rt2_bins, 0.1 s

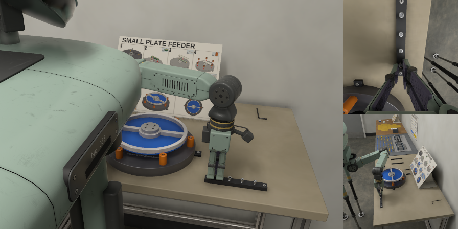R 498 -321 35, -1 0 -100, -100 -1 1, 9. Base. Camera -261 -306 589, 88 14 -45, 17 -98 4

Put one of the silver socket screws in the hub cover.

0 129 129 135 128 128 135 242 128 128 128
